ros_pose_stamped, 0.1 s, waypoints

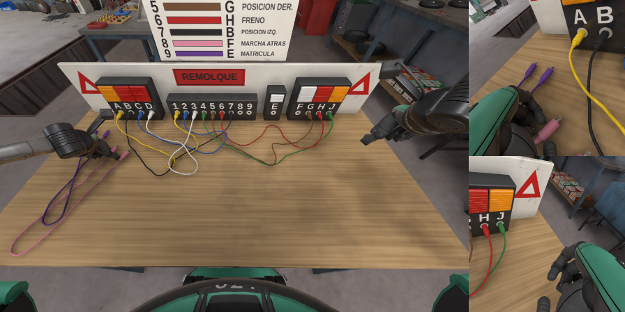R 435 -349 138, 20 16 -97, 64 -77 0, 13, tips 17 27 106, 17 67 108, 6 43 74, -10 40 66, -21 39 60. L 492 421 -4, 20 -14 -97, -59 -81 0, 13, tips 17 -27 106, 17 -67 108, 7 -43 74, -10 -40 66, -21 -39 60. Base. Head 0 46. Camera 127 0 452, 61 0 -79, 0 -100 0
right_pose: {position: {x: 0.4355, y: -0.3490, z: 0.1376}, orientation: {x: -0.932, y: -0.339, z: -0.123, w: 0.043}}
right_gripper: {position: 0.0127}
right_thumb: {thumb_x: 0.0175, thumb_y: 0.0273, thumb_z: 0.1060}
right_index: {index_x: 0.0172, index_y: 0.0666, index_z: 0.1079}
right_middle: {middle_x: 0.0064, middle_y: 0.0433, middle_z: 0.0738}
right_ring: {ring_x: -0.0098, ring_y: 0.0404, ring_z: 0.0660}
right_little: {little_x: -0.0213, little_y: 0.0392, little_z: 0.0597}
left_pose: {position: {x: 0.4919, y: 0.4210, z: -0.0041}, orientation: {x: 0.944, y: -0.307, z: 0.117, w: 0.037}}
left_gripper: {position: 0.0128}
left_thumb: {thumb_x: 0.0172, thumb_y: -0.0274, thumb_z: 0.1063}
left_index: {index_x: 0.0172, index_y: -0.0668, index_z: 0.1078}
left_middle: {middle_x: 0.0066, middle_y: -0.0435, middle_z: 0.0736}
left_ring: {ring_x: -0.0096, ring_y: -0.0402, ring_z: 0.0656}
left_little: {little_x: -0.0211, little_y: -0.0391, little_z: 0.0597}
base: {forward: 0.0000, left: 0.0000, turn_left: 0.000}
head: {pan: 0.000, tilt: 0.799}

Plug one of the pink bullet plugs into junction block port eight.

right_pose: {position: {x: 0.4364, y: -0.3487, z: 0.1373}, orientation: {x: -0.935, y: -0.332, z: -0.121, w: 0.042}}
right_thumb: {thumb_x: 0.0166, thumb_y: 0.0273, thumb_z: 0.1061}
right_index: {index_x: 0.0171, index_y: 0.0664, index_z: 0.1078}
right_middle: {middle_x: 0.0064, middle_y: 0.0435, middle_z: 0.0727}
right_ring: {ring_x: -0.0099, ring_y: 0.0406, ring_z: 0.0649}
right_little: {little_x: -0.0207, little_y: 0.0394, little_z: 0.0590}
left_pose: {position: {x: 0.4920, y: 0.4213, z: -0.0048}, orientation: {x: 0.944, y: -0.306, z: 0.117, w: 0.038}}
left_gripper: {position: 0.0053}
left_thumb: {thumb_x: 0.0171, thumb_y: -0.0324, thumb_z: 0.1062}
left_index: {index_x: 0.0172, index_y: -0.0618, index_z: 0.1078}
left_middle: {middle_x: 0.0066, middle_y: -0.0435, middle_z: 0.0728}
left_ring: {ring_x: -0.0097, ring_y: -0.0402, ring_z: 0.0655}
left_little: {little_x: -0.0216, little_y: -0.0392, little_z: 0.0591}
base: {forward: 0.0003, left: 0.0000, turn_left: 0.001}
head: {pan: 0.006, tilt: 0.792}
